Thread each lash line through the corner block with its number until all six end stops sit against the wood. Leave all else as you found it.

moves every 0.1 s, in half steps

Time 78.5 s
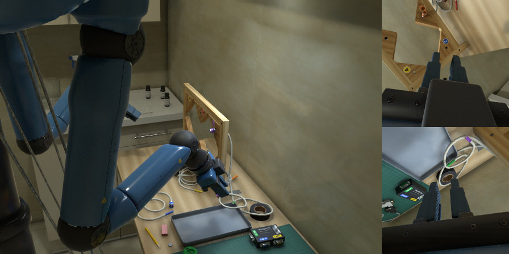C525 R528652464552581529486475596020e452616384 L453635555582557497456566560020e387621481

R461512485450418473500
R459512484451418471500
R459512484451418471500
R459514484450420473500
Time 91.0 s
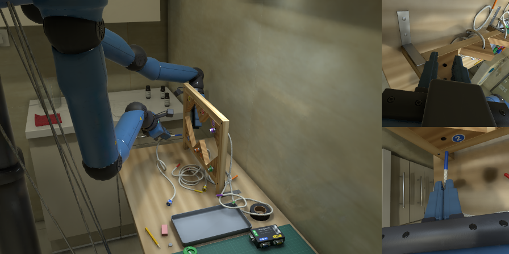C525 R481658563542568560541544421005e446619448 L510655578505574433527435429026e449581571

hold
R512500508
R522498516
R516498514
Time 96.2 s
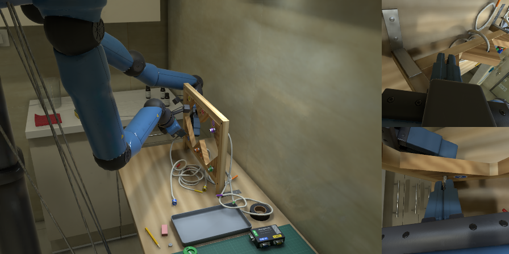C525 R496657568541570558547538420005e451617457 L509661571504573432527433430005e448585568

hold
hold
hold
hold
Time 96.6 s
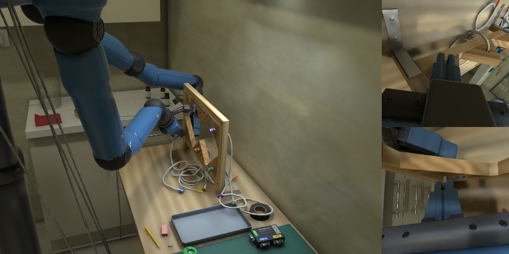C525 R496657568541570558547538420005e451617457 L509661571504573432527433430005e448585568

hold
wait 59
R500500500500500500515
hold
hold
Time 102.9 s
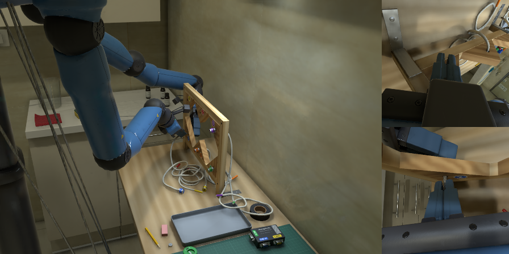C525 R496657568541570558547538420006e451617457 L509661571504573432527433430005e448585568

hold
hold
hold
R498498499 L501500503501500498500
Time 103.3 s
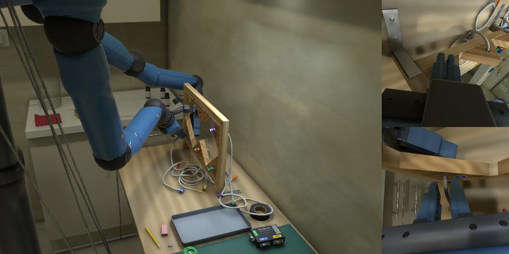C525 R496657568541570558547538420020e451617457 L509661571504573432527433430005e448585568

R497492497 L505500504501498496500
R492482491 L515500507501498490500
R485466480 L524500510501496484500
R480456460496498501500 L532498519504494482500
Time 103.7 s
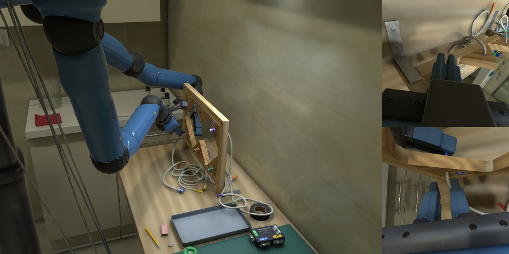C525 R493652565541570558547538420020e450618454 L513661573512573433523432430005e448585568

R480460426484490499500 L532488525508494488500
R482478395472482495500 L525474540511494493500
R490504379464476494500 L510464565510488495500
R498524379460472495500 L494460589508478496500
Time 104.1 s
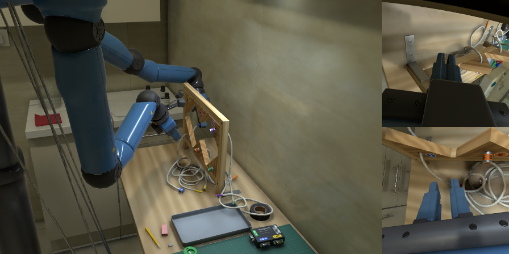C525 R490649541536581547560519422020e447620441 L517655585522577440525436427005e447584571

R504534387459472497500 L471466606504470495500
R504534406463476496500 L449472614499464496500
R502524437475482498500 L437478614497460495500
R501514465485490499500 L431480612497456495500
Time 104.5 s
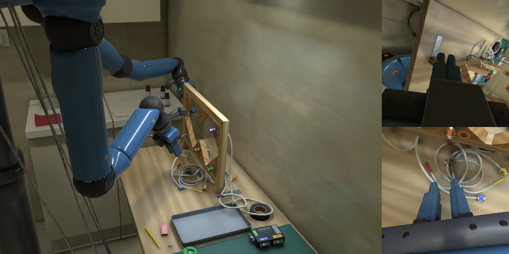C525 R491655524531589534572501430020e444621432 L505649609540576449542435437005e434590577

R501506485 L427482606498454493500
R499502496 L423482603500454494500
R501500498498500499500 L421482604502454494500
L420482606503452492500
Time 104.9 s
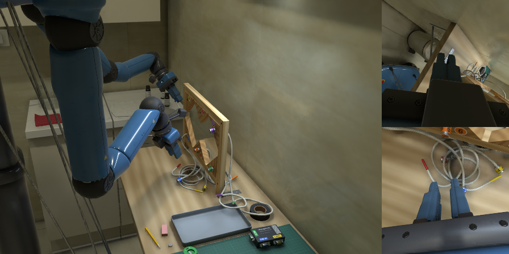C525 R491656523531589532572500431020e444621431 L488645631560573467559432456005e419597580

L418482606503450492500
L416480607504448493500
L415480609507448492500
L413480608507446492500
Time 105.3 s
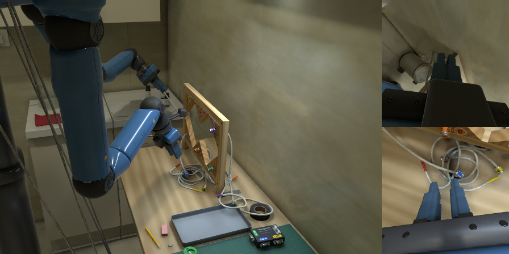C525 R491656523531589532572500431020e444621432 L470641654572569495567429479005e407600580

L411480609507446492500
L411480609507446492500
L410480607507444492500
L413480602509446492500
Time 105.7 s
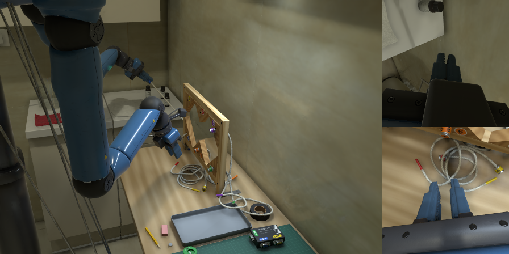C525 R491656523531589532572500431020e444621432 L450637677571564529566425504005e398601581

L422482590509452492500
L436484571508460494500
L456488551506472496500
L473494531503482497500
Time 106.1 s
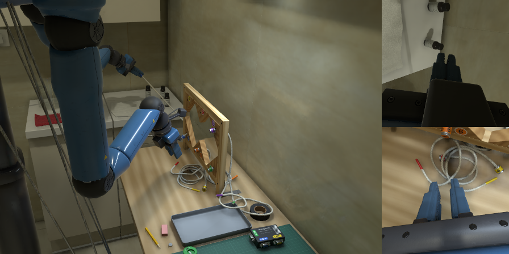C525 R491656523531589532572500431020e444621432 L438634691564559549560422517005e394600583

L485496518503490499500
R500500500 L493498508502494501500
hold
hold
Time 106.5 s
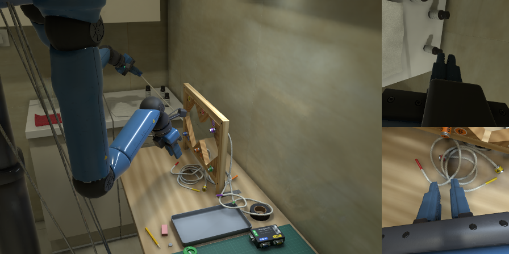C525 R491656523531589532572500431020e444621432 L436634693562559552559422518005e394600582

hold
hold
hold
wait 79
R501504496499510502500 L511506487497502501500
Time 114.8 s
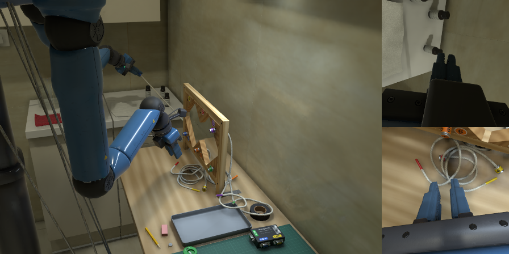C525 R491656523531589532572500431020e444621432 L436634693562559552559422519005e394600582

R505510491499524502500 L525512470494504500500
R508520482499546504500 L545524441489506501500
R513528475498566506500 L564536416486508504500
R516532470498580506500 L578542399484508505500
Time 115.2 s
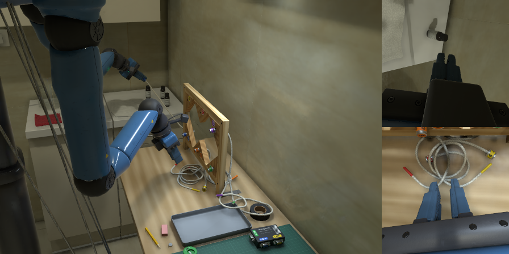C525 R493660519537591520546501411020e444621434 L445639681562563545561424522005e397605575

R516534465499586504500 L584542393482508504500
R514538465499590502500 L583544391482510504500
R513538466499590502500 L580544392482510504500
R513540468500590500500 L580544392482508504500
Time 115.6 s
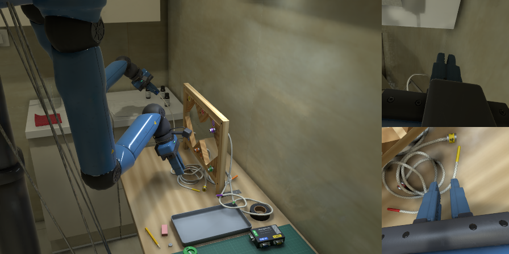C525 R496668512539592493480501402020e447620441 L464649657562571532566430528005e402612563

R510542470498586499500 L580542392482506504500
R508542477498564499500 L581540390484506505500
R504538489500536500500 L579540389483508507500
R502526494500516500500 L579540389483508507500
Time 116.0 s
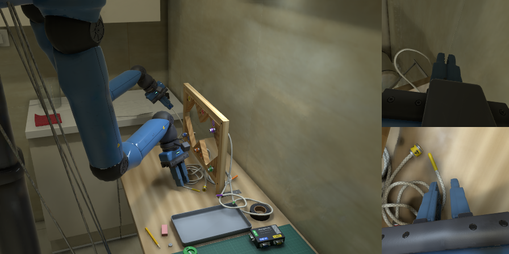C525 R498678507531591474437500422020e450619448 L482658633560577520570437533005e406615553

R499514497500506500480 L577540391485506506500
L567536400487504506500
L557528418488504504520
L539518448491504501500
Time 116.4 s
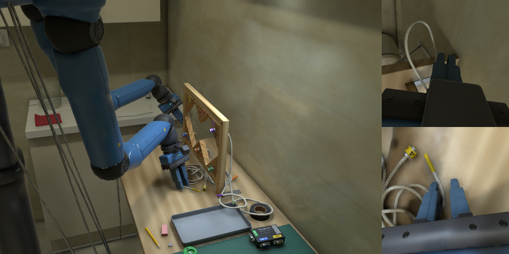C525 R498679507531591473435500424019e451619448 L497666612557582510574444537005e410616547

R499502502 L519510475496504501500
L507502492
hold
hold
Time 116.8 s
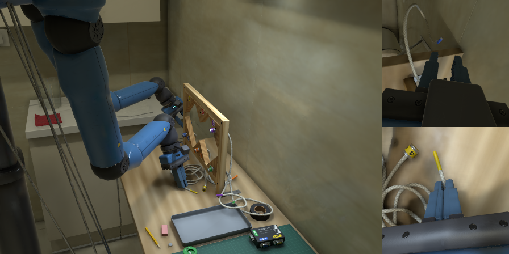C525 R498679507531591473435500424005e451619449 L500667608557582507575445537025e411616547

hold
R500502500 L500500500
hold
hold
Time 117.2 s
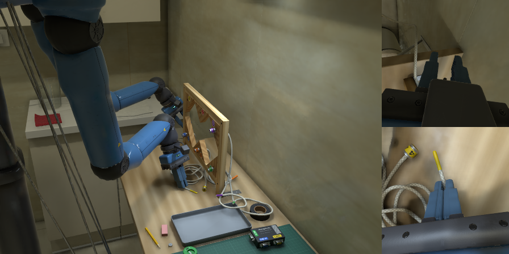C525 R498679507531591473435500424005e451619448 L500667608557582507575445537025e411616547

hold
hold
L500498500
R499498497 L496492501
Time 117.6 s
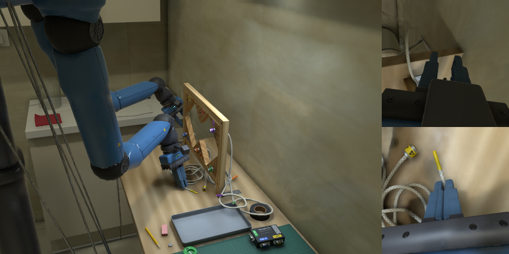C525 R498679507531591473435500424005e451619448 L500667608557582507575445537025e411616547

R499492491 L492482499
R496480480 L482462498
R492470468 L473442493498502499500
R487468456 L474416483497518491500
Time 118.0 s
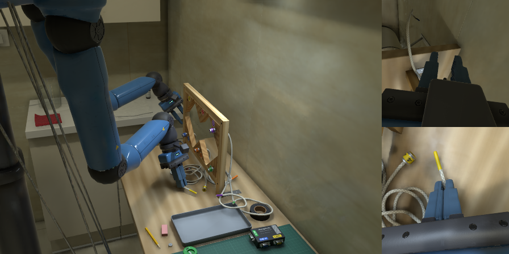C525 R497675503531592474435500424005e449620444 L496659608557582506575445537025e408617545

R482470446 L486398472494538481500
R479472438 L513406462487560468500
R476472433 L540422456485576457500
R471468429 L553436454485582451500
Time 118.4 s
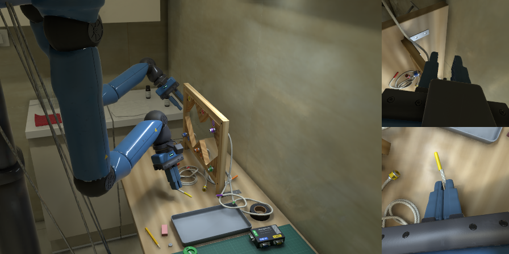C525 R493669489531592474435500424005e444621431 L498640600570567474571430510025e410614552

R467460430 L554442453485582449500
R464448437503498499500 L548446451486576447500
R463438447508496496500 L539448448485570449500
R461424470517492493500 L523452442484564453500
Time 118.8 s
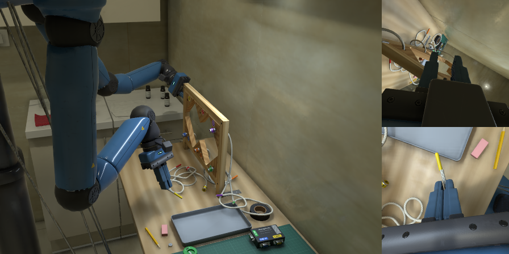C525 R485658476533592478436504423005e438619416 L508628589561535429537408486025e423603568

R461410496527486490500 L508456439484558454500
R468410532531476489500 L497468453486542466500
R479420569529466489500 L495482471492524480500
R491438596525462487500 L496492488496510492500
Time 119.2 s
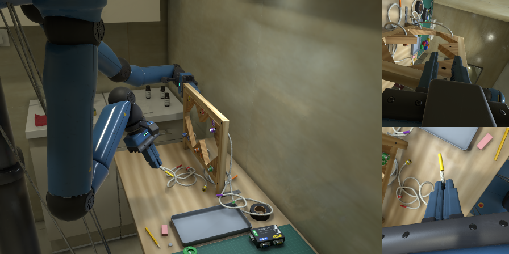C525 R478639481541591504452526416005e439618408 L509621579541513410507401489025e433593574

R497454611519460487500
R501464618515460488500 L499500502500500500500
R504470620513462487500
R506474616511464487500
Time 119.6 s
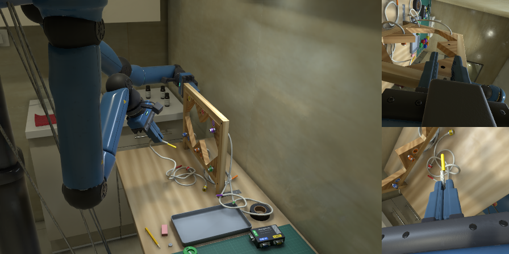C525 R478630506545585527481539410005e442620422 L509621579540513409506401489025e434593574

R506478616511464487500
R506480616509464486500
R506480616508466484500
R506480616508466484500
